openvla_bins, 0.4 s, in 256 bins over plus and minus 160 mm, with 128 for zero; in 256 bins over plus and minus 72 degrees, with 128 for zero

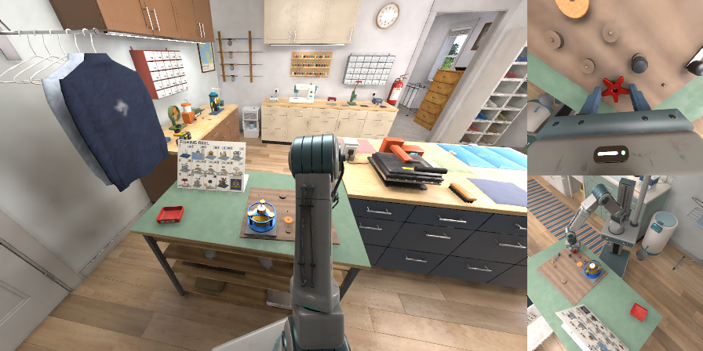R 240 253 807, -1 82 57, 76 -36 54, 51. Base. Camera 1541, 0 -82 -57

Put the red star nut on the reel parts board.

128 128 128 128 128 128 148 128 128 128
